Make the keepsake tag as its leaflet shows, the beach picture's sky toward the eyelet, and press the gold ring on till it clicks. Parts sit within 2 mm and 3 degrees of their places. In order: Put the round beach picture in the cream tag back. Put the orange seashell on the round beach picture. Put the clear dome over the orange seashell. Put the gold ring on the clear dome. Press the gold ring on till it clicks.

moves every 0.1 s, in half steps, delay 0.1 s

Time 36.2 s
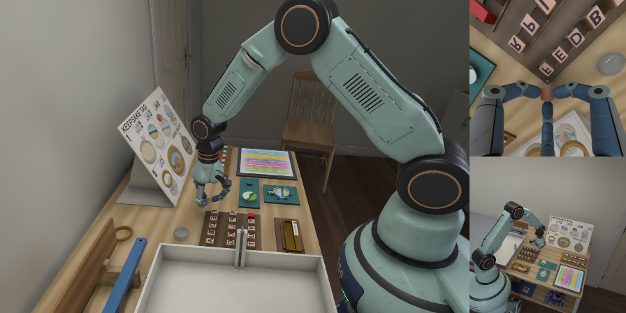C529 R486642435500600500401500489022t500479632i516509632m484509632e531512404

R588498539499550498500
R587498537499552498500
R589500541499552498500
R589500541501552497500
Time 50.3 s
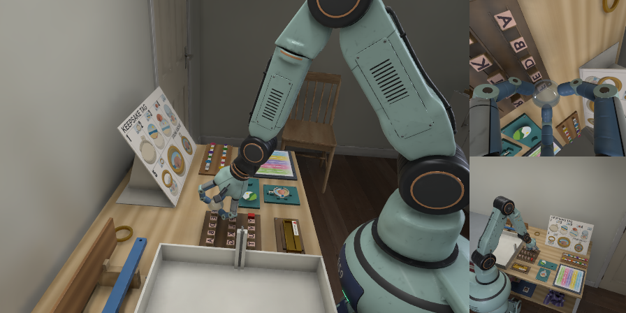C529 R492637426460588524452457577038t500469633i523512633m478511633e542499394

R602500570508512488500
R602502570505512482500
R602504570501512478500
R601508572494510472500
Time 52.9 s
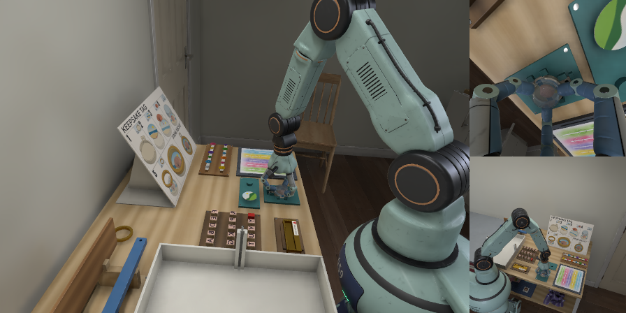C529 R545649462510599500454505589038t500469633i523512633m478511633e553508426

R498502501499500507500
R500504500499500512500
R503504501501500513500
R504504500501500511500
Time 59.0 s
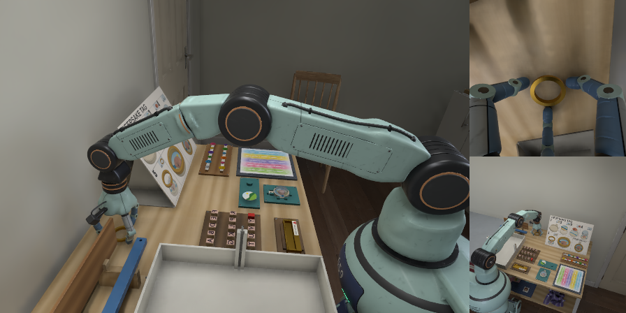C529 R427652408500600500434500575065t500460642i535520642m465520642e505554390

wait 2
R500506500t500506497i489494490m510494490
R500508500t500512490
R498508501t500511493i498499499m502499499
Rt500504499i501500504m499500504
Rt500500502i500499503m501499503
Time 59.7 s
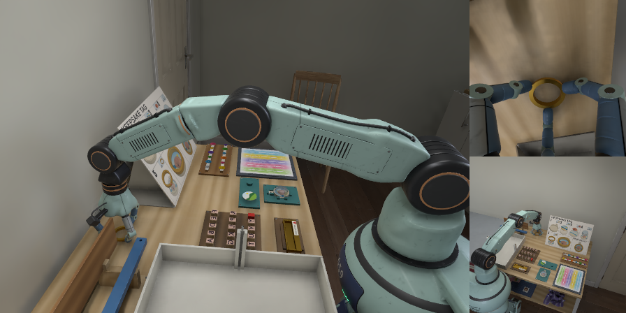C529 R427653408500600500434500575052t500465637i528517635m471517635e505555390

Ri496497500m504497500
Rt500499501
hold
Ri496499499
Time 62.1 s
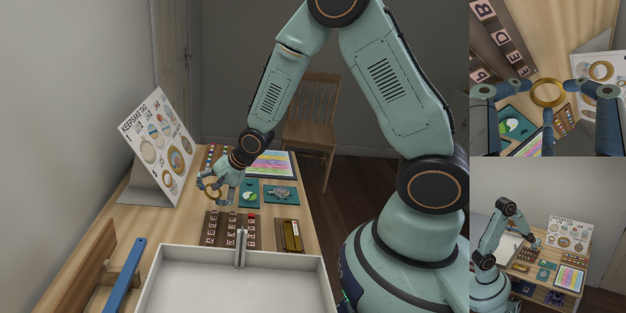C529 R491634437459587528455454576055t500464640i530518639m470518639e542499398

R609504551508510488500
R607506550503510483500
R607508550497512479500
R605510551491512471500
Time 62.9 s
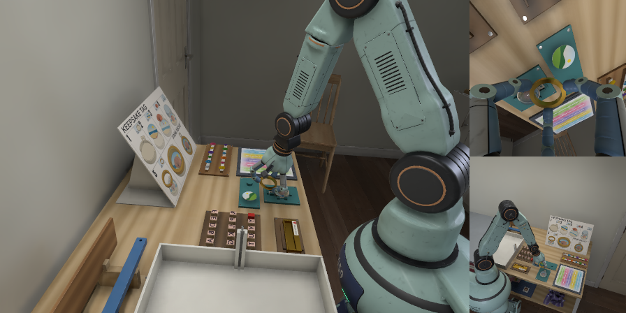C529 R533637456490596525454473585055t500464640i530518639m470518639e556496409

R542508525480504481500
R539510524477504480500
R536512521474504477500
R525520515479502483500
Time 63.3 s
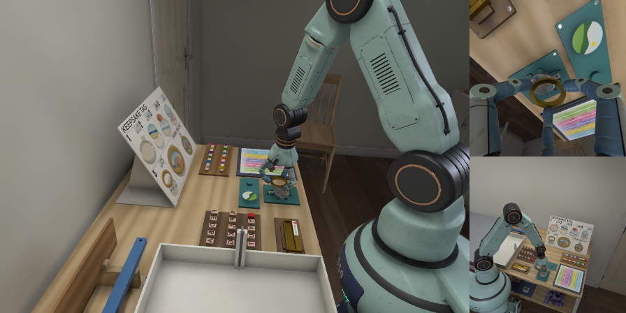C529 R543639460504600508454495589055t500464640i530518639m470518639e557499416

R513524509488502492500
R505516502
R500506500497500499500
hold
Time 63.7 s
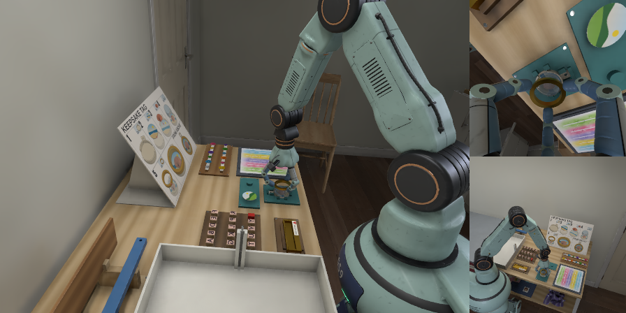C529 R546643462510600499455505589055t500464640i530518639m470518639e556503422

hold
hold
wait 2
R499502498501500497500
R497506499504500494500
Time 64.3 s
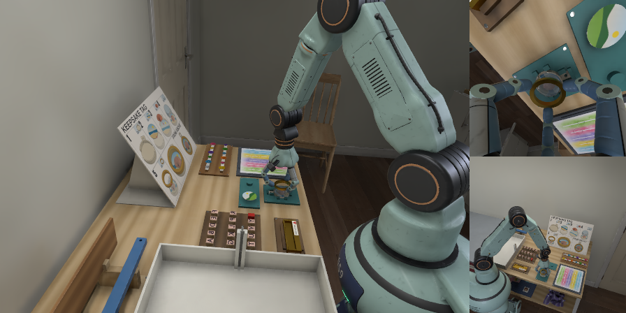C529 R546643462510599499455505589055t500464640i530518639m470518639e556504423

R494510501507500490500
R496510500504500489500
R498508501501500493500
R501506502
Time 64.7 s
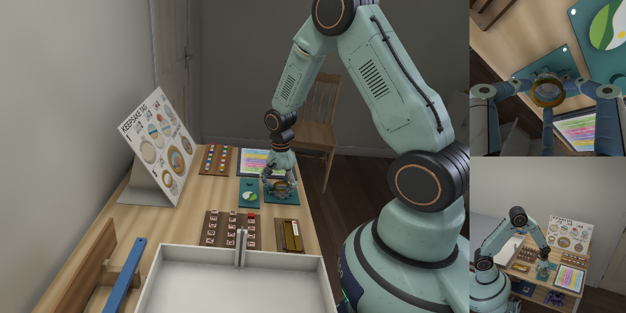C529 R545644461516599502456506589055t500464640i530518639m470518639e553505422

R504504500
hold
R504502498
R502504499500500509500
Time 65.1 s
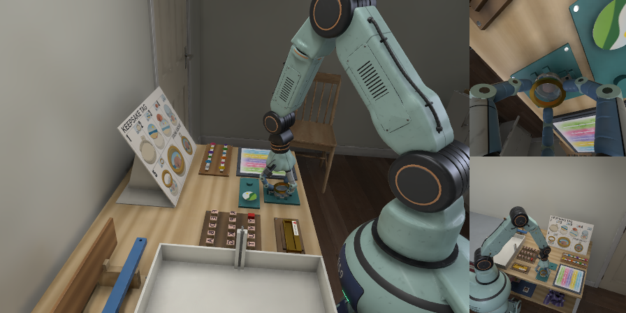C529 R546645462517598502456506589055t500464640i530518639m470518639e552506423

R502504499500500515500
R502506499499500518500
R501508502501500517500
R501508502502500514500
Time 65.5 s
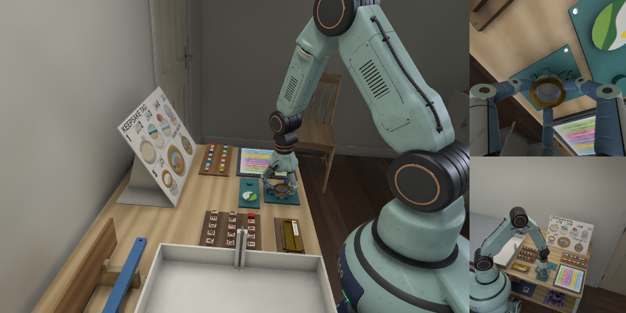C529 R546647461508600502455502589055t500464640i530518639m470518639e555505424

R502506499502500508500
R500504500500500504500
hold
hold
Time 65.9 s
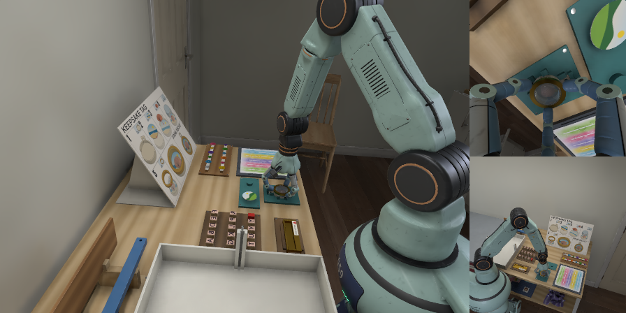C529 R546648462501600503455498589055t500464640i530518639m470518639e556505425

Rm504498499
Ri498500500m502499500
R500498500t500500501i500500501m500500501
R500496500t500499502i502501503m498501503
R501494502498500501500
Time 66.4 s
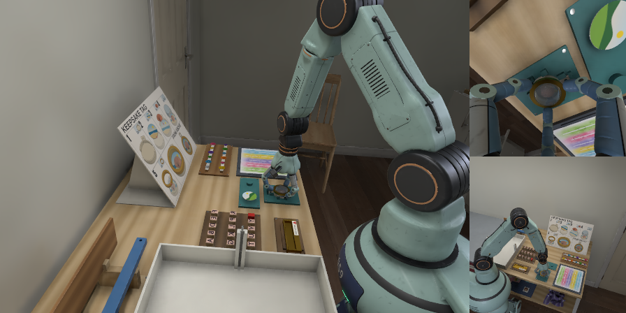C529 R545648462501600503455498589056t500464640i530518640m469518640e556505425

R501490502496500502500t500499501
R501490502t500498501i501500500m499501500
R501494502498500501500i502501500
R498498501t500498500m498501500
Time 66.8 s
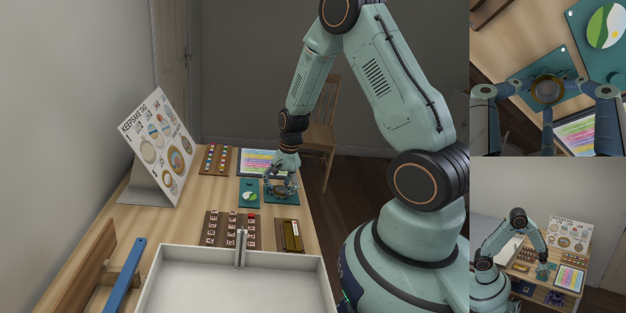C529 R546646462500600501455499589059t500462642i532519642m468519642e557504425

hold
R500500500
Ri501500500
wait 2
Rt500504496i496498494m504498494
Rt500505493
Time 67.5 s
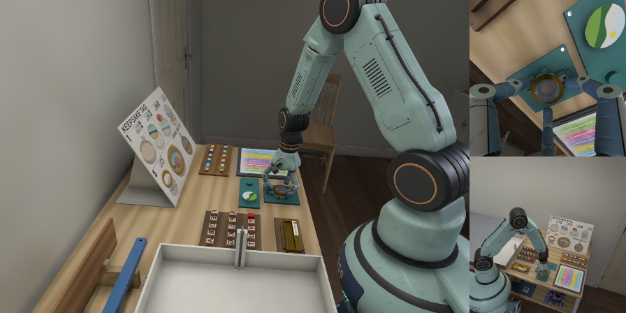C529 R545646462500600500455499589063t500460642i534520642m466520642e558504425

Ri496498494m504498494
Ri496498495m504498495
Rt500501499
Rt500501499
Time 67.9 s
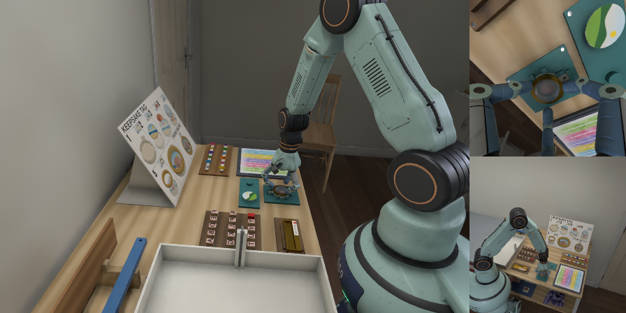C529 R545646462500600500455499589051t500466635i528517634m472517635e558504425

Rt500502502i498498499m502498499
Rt500507499i490494495m510494495
Rt500502498i501500500m499500500
Rt500500497i503502501
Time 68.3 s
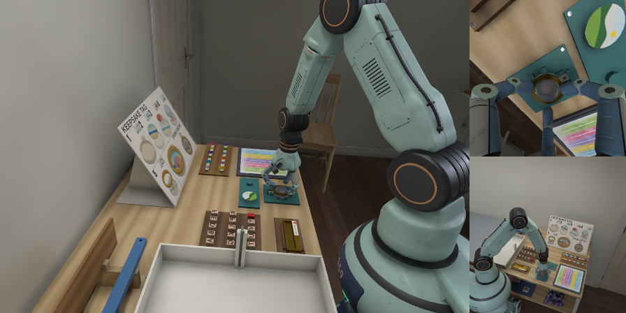C529 R545646462500600500455499589042t500469636i524514631m476514631e557504425

R500502500m495503502
R500504500
R500508500
R500512500
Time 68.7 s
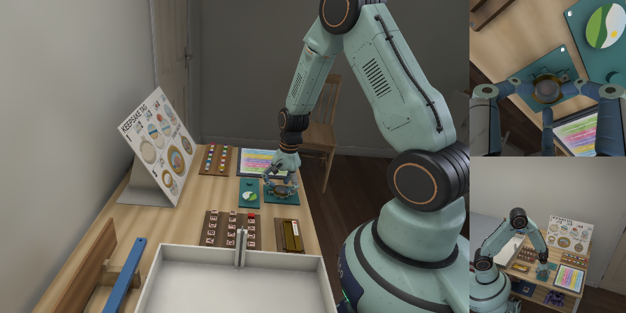C529 R545646462500600500455500589046t500469633i527515632m473515632e557505425

R500514500
R500516500
R500516500
R500518500i500500501
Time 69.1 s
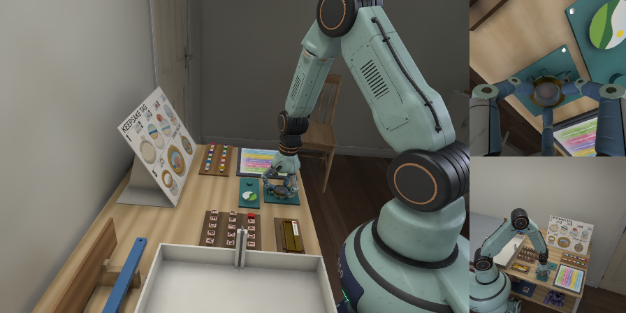C529 R545648462500600501455499589047t500468632i527516632m473516632e557506427

R500522500i500500502m500500502
R500524500
R500526500i500500503m499500503
Rt500501503
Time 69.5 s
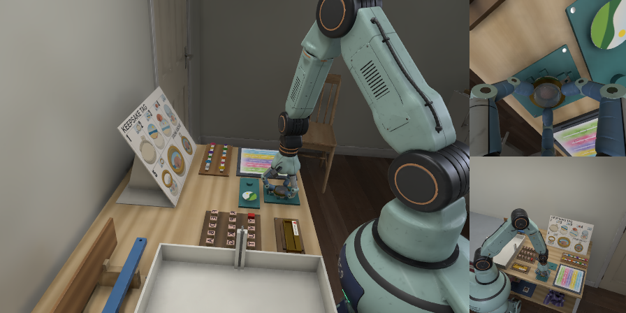C529 R546649462499600501455499589047t500468631i527516631m473516631e556507427

R500522500t500501504i500500504m499500504
R500514500
R500508500t500501504
R500504500i501500503m499500503
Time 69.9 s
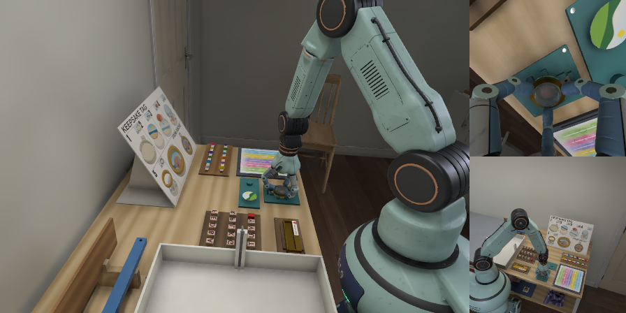C529 R546649462500600501455499589046t500469632i527516632m473515632e556506427

R500500500i501500503
R500496500m498501502
R500488500
R500482500t500500499i501500500m500500499
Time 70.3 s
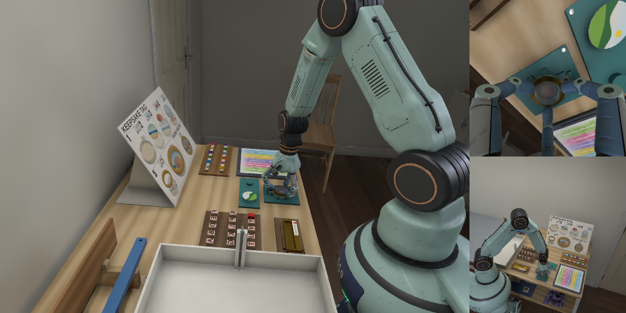C529 R546648462500600500455500589047t500469635i527516635m472516635e557506426

R500484500t500500498i500500498m501500498
R500492500
Rm500500499
Ri500500499
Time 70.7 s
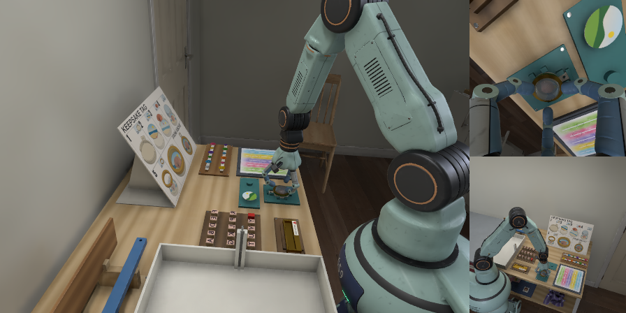C529 R546645462500600501455499589046t500469633i527515633m473516633e558504424

hold
R502490499t500496506i511507513m489506513
R500476500t500487513i512507514m488507514
R498456501504500498500t500486512
R499436503510500498500i503502503
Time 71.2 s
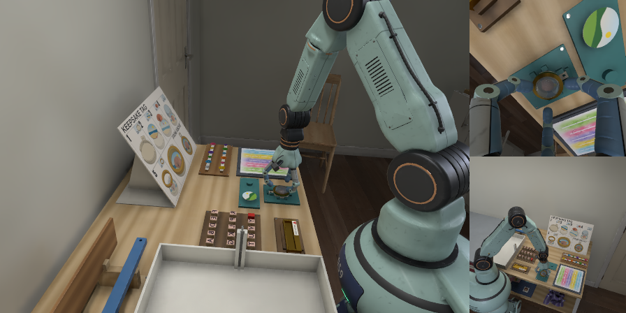C529 R546642462500600501455499589064t500464640i536521644m464521644e559502423

R496426506521500502500
R493426514536500507500t500499500
R488438517541500512500
R486458517531498514500
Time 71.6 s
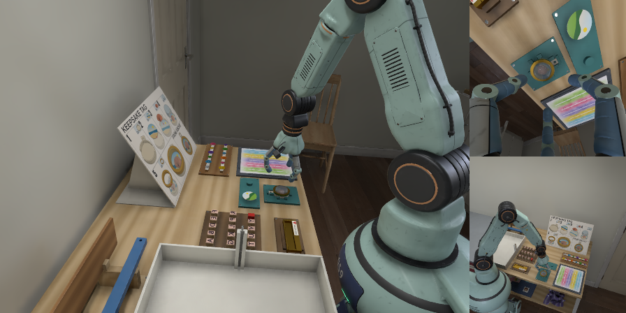C529 R545627464498599517455484588075t500454647i540523647m461523647e564492409

R492474517524498513500
R495482513525498515500
R496486506519498513500
R501494502510500507500
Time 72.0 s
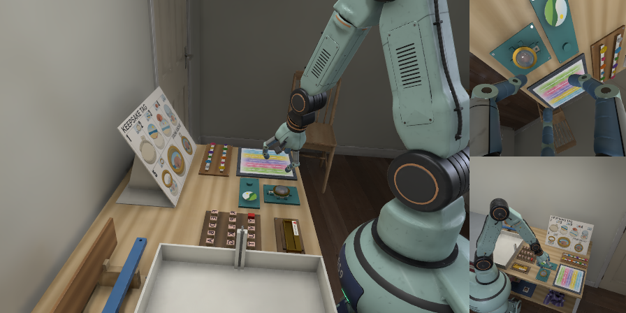C529 R542620468487592538457461581075t500454647i540523647m461523647e568488402

hold
hold
hold
hold
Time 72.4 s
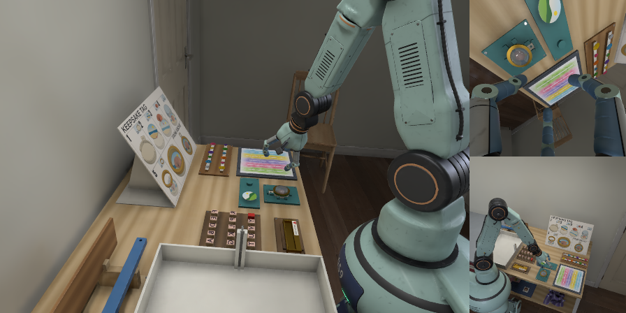C529 R542619469484590541459456580075t500454647i540523647m461523647e569487401

hold
hold
hold
hold
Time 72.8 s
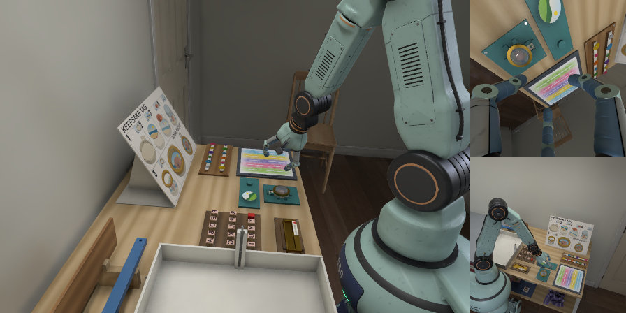C529 R542619469484590541459456580075t500454647i540523647m461523647e568487401

hold
hold
hold
hold
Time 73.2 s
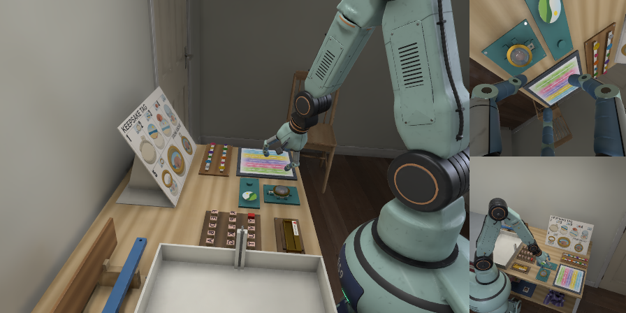C529 R542619469484590541459456580075t500454647i540523647m461523647e568487401

done
